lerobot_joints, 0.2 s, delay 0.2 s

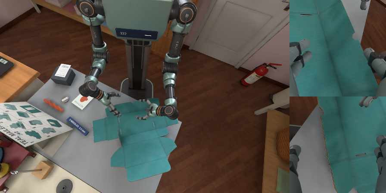R joints 2 1 108 40 -103 3, 426 -100 93, 3 61 -79, 98 12 13, 126, tips 0 -75 145, 12 74 147, -12 74 147. L joints 16 -2 79 52 -108 16, 440 45 76, -27 -76 -59, -94 9 32, 92, tips 0 55 145, 12 -54 147, -12 -54 147. Torso joints 771. Base. Camera 755 36 914, -44 4 -90, -4 100 7
{"right_j1.pos": 1.9, "right_j2.pos": 1.2, "right_j3.pos": 107.6, "right_j4.pos": 40.3, "right_j5.pos": -103.3, "right_j6.pos": 2.6, "right_grip.pos": 100, "right_thumb_x.pos": 0.0, "right_thumb_y.pos": -74.8, "right_thumb_z.pos": 145.3, "right_index_x.pos": 11.5, "right_index_y.pos": 73.6, "right_index_z.pos": 146.7, "right_middle_x.pos": -11.5, "right_middle_y.pos": 74.0, "right_middle_z.pos": 147.0, "left_j1.pos": 15.6, "left_j2.pos": -2.0, "left_j3.pos": 78.8, "left_j4.pos": 51.7, "left_j5.pos": -107.9, "left_j6.pos": 15.5, "left_grip.pos": 73, "left_thumb_x.pos": 0.0, "left_thumb_y.pos": 55.3, "left_thumb_z.pos": 145.4, "left_index_x.pos": 11.5, "left_index_y.pos": -54.4, "left_index_z.pos": 146.6, "left_middle_x.pos": -11.5, "left_middle_y.pos": -53.9, "left_middle_z.pos": 147.0, "t1.pos": 771.2, "forward.pos": 0.0, "left.pos": 0.0, "turn_left.pos": 0.0}

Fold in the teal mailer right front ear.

{"right_j1.pos": 12.8, "right_j2.pos": 0.0, "right_j3.pos": 98.6, "right_j4.pos": 32.7, "right_j5.pos": -110.9, "right_j6.pos": -24.8, "right_grip.pos": 100, "right_thumb_x.pos": 0.0, "right_thumb_y.pos": -74.5, "right_thumb_z.pos": 145.5, "right_index_x.pos": 11.5, "right_index_y.pos": 73.9, "right_index_z.pos": 146.9, "right_middle_x.pos": -11.5, "right_middle_y.pos": 73.5, "right_middle_z.pos": 147.1, "left_j1.pos": 14.5, "left_j2.pos": 0.5, "left_j3.pos": 88.9, "left_j4.pos": 43.7, "left_j5.pos": -111.7, "left_j6.pos": -6.8, "left_grip.pos": 82, "left_thumb_x.pos": 0.0, "left_thumb_y.pos": 61.5, "left_thumb_z.pos": 145.5, "left_index_x.pos": 11.5, "left_index_y.pos": -60.2, "left_index_z.pos": 146.7, "left_middle_x.pos": -11.5, "left_middle_y.pos": -60.5, "left_middle_z.pos": 147.1, "t1.pos": 771.1, "forward.pos": 0.0, "left.pos": 0.0, "turn_left.pos": 0.0}
